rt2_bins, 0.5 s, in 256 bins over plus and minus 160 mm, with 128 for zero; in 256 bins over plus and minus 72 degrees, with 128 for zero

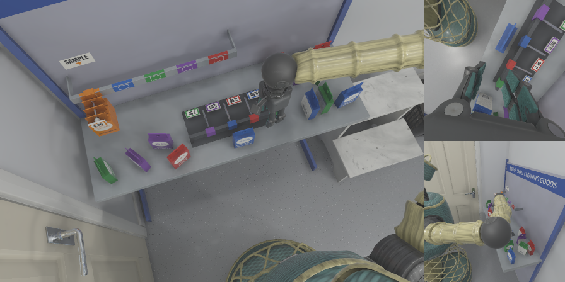R 592 -153 170, -3 1 -100, 100 2 -3, 46. Camera 257 143 1115, 33 -10 -94, -43 -90 -5

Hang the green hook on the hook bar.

0 155 80 83 128 128 114 151
